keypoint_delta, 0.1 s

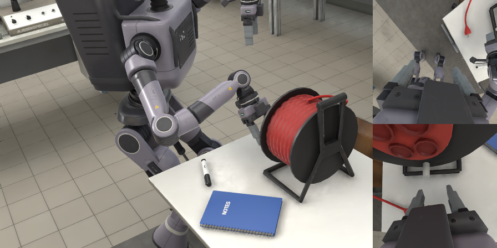R 167 844 1300, 37 85 -38, -79 7 -60, 58. L 161 609 1607, 0 100 0, -28 0 -96, 94. Camera 1681, -6 51 86, 99 12 0

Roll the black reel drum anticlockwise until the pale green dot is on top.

R524505508504495492502497495 L500500500
